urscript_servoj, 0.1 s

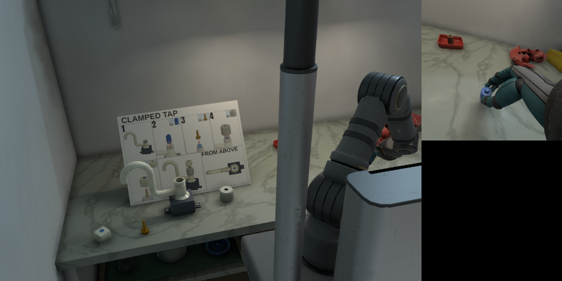R joints 57 34 -1 105 73 40 -78, 413 -310 58, 23 39 -89, 87 -50 0, 19, tips 12 23 104, 20 54 106, 6 54 105. Torso joints 514. Base. Camera -541 378 742, 87 -16 -46, -20 -98 -6
servoj([0.9926, 0.5946, -0.0219, 1.8390, 1.2812, 0.6931, -1.3624])
rq_move(196)
set_thumb([0.012, 0.023, 0.104])
set_index([0.020, 0.054, 0.106])
set_middle([0.006, 0.054, 0.105])
set_torso([0.514])
set_base([0.000, 0.000, 0.0000])

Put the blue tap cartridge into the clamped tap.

servoj([0.9880, 0.5831, -0.0265, 1.8363, 1.2676, 0.6994, -1.3416])
rq_move(244)
set_thumb([0.013, 0.029, 0.103])
set_index([0.019, 0.049, 0.104])
set_middle([0.006, 0.052, 0.104])
set_base([0.000, 0.000, -0.0001])
